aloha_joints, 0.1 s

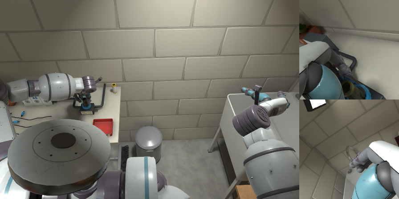R joints 90 138 -48 136 -119 60 -33, 378 -680 570, 91 -12 -40, -17 -98 -8, 119, tips 21 -14 152, 30 130 154, 6 130 155. L joints 122 35 -116 101 65 -89 127, 763 190 118, 0 -2 -100, -53 -85 2, 42, tips 21 -25 153, 30 -89 155, 5 -86 154. Torso joints 490. Base. Camera -195 -202 1205, 66 -3 -75, -4 -100 0
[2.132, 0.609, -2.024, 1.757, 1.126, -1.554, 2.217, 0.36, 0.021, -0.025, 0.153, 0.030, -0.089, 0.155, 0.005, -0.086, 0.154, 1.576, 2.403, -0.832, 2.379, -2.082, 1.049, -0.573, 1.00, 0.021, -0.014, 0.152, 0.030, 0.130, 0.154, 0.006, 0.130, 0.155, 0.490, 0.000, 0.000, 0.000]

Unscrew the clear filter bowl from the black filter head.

[2.087, 0.518, -1.972, 1.598, 1.311, -1.760, 2.521, 0.23, 0.027, -0.062, 0.142, 0.029, -0.064, 0.148, 0.007, -0.074, 0.150, 1.577, 2.403, -0.830, 2.378, -2.079, 1.047, -0.575, 1.00, 0.021, -0.014, 0.152, 0.030, 0.130, 0.154, 0.006, 0.130, 0.155, 0.489, 0.000, 0.000, 0.000]
